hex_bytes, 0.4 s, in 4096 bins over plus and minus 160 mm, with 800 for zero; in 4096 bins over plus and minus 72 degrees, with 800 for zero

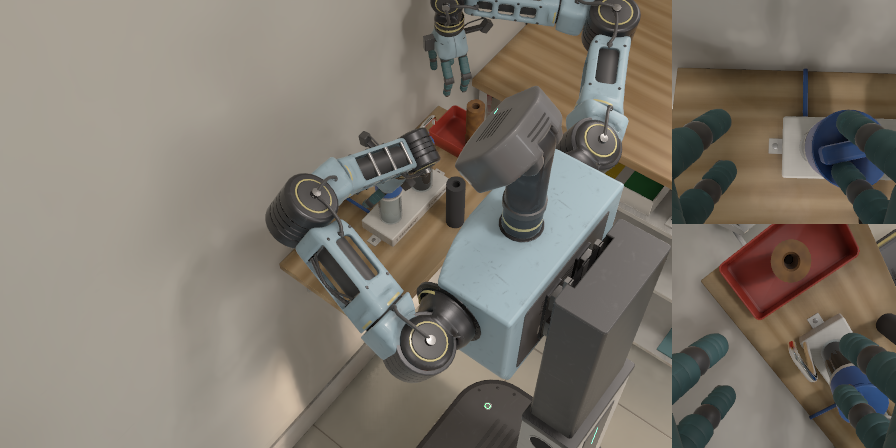R 109 1336 1307, 0 100 0, 27 0 -96, 65, tips 19 -41 131, 19 41 131, -19 41 131, -19 -40 131. L -60 1386 1068, -40 85 35, 64 -1 77, 62, tips 18 39 131, 19 -39 131, -19 -39 131, -19 40 132. Base. Camera 2407, -8 82 57, 100 10 0

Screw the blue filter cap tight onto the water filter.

7F27F48068008008006A08008008008008008008008008008008008009179597AF7FD7AB806719800800800800800800800800800800800800800801801
